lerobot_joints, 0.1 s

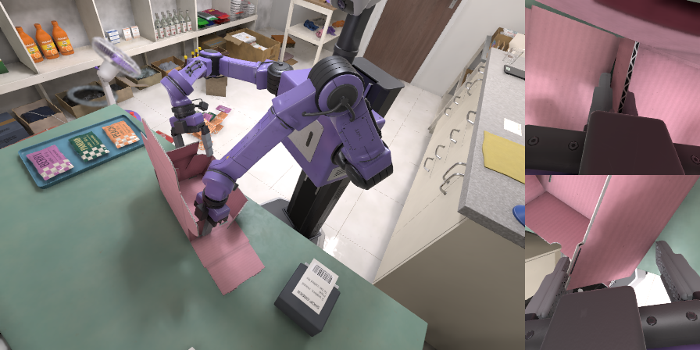R joints 82 52 108 111 -44 -96 45, 452 -96 918, -6 46 -88, 68 -63 -37, 94. L joints 149 -12 16 112 -11 -27 60, 500 129 818, 26 8 -96, 29 -96 0, 7. Torso joints 634. Base. Camera 598 494 1502, -39 -54 -74, -88 46 14
{"right_j1.pos": 81.6, "right_j2.pos": 51.7, "right_j3.pos": 108.1, "right_j4.pos": 111.5, "right_j5.pos": -44.3, "right_j6.pos": -96.5, "right_j7.pos": 44.5, "right_grip.pos": 100, "left_j1.pos": 148.7, "left_j2.pos": -12.3, "left_j3.pos": 15.5, "left_j4.pos": 111.6, "left_j5.pos": -11.4, "left_j6.pos": -27.1, "left_j7.pos": 59.8, "left_grip.pos": 7, "t1.pos": 633.8, "forward.pos": 0.0, "left.pos": 0.0, "turn_left.pos": 0.0}

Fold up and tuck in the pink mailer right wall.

{"right_j1.pos": 75.5, "right_j2.pos": 55.0, "right_j3.pos": 111.8, "right_j4.pos": 114.8, "right_j5.pos": -43.8, "right_j6.pos": -95.2, "right_j7.pos": 30.9, "right_grip.pos": 100, "left_j1.pos": 147.7, "left_j2.pos": -13.4, "left_j3.pos": 15.0, "left_j4.pos": 111.8, "left_j5.pos": -11.7, "left_j6.pos": -25.1, "left_j7.pos": 60.2, "left_grip.pos": 0, "t1.pos": 634.6, "forward.pos": -0.1, "left.pos": 0.0, "turn_left.pos": 0.0}
